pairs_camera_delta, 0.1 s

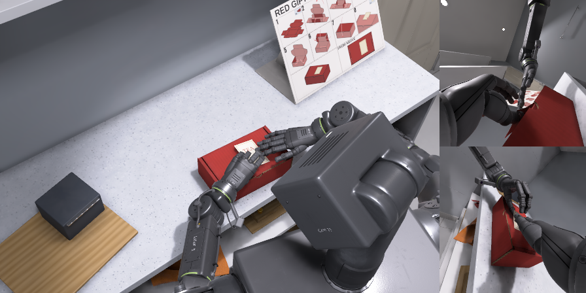R 183 34 1389, -23 61 76, -97 -9 -22, 25, tips 46 87 62, 22 120 81, 3 129 85, -15 123 81, -33 103 71. L 92 39 1331, 38 -37 85, -50 70 52, 24, tips 13 -19 105, 20 -56 105, 5 -55 106, -8 -34 55, -18 -32 50. Base. Camera 2021, 1 -61 -79

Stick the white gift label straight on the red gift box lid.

R: position x=-5 y=+12 z=+10 rotation rx=+0.0 ry=-0.1 rz=+0.1 grip=-1 index index_x=+0 index_y=+1 index_z=+0 middle middle_x=+0 middle_y=+0 middle_z=+0 ring ring_x=+0 ring_y=+1 ring_z=-1 little little_x=+0 little_y=+0 little_z=+0 | L: position x=+0 y=+0 z=+0 grip=-1 thumb thumb_x=+0 thumb_y=-1 thumb_z=+0 ring ring_x=+0 ring_y=+0 ring_z=+0 little little_x=+0 little_y=+0 little_z=+0 | base forward=+0 left=+0 turn_left=+0.0
